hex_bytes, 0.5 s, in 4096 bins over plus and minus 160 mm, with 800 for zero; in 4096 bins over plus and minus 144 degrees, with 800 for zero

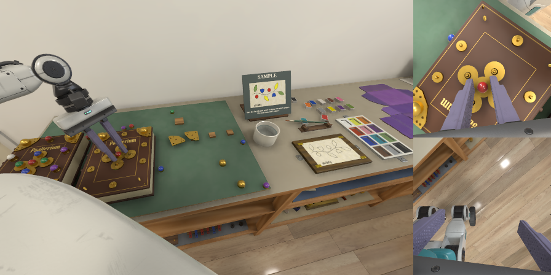R 385 186 -7, 0 100 0, 80 0 -60, 128. L -283 395 312, 26 95 -17, -55 0 -84, 28. Base. Head 27 46. Camera 481, 0 72 69, 100 0 0

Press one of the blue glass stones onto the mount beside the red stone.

8008008008008008000008C079A6C4800800800C74800800800800800
